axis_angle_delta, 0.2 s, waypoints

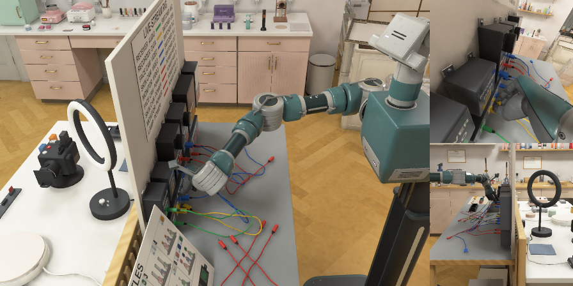R 678 11 158, 47 -11 -88, -13 -99 5, 5, tips 20 36 125, 20 57 127, 4 56 125, -9 33 67, -20 34 60. Base. Camera 576 896 972, 0 -81 -58, -100 3 -3

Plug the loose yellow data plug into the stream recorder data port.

position: -2.8 0.3 -0.5; rotation: 0.62 -0.33 0.71 0.3; gripper: 0.6; thumb: -0.5 -0.5 -0.1; index: -0.3 0.5 -0.2; middle: 0.2 -1.3 -4.8; ring: -0.1 0.7 -0.1; little: -0.1 0.5 -0.1
base: 0.0 0.0 0.0
